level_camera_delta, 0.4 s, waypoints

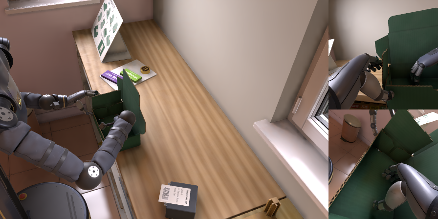R -168 1109 1002, 1 100 1, -34 -1 94, 70, tips 15 3 124, 21 88 125, 4 88 125, -12 90 122, -27 92 108. L -295 1038 1112, 78 63 -6, -52 58 -63, 71, tips 15 -3 124, 21 -89 125, 4 -90 125, -12 -91 121, -27 -90 109. Base. Camera 1945, 3 69 73, 100 -4 0

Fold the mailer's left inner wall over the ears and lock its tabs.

R500515496498500501499t500503501i499500500m500501500r500500500 L506496492531497509502t500501500i500499501m500499500r500499500l499497499 B500500500
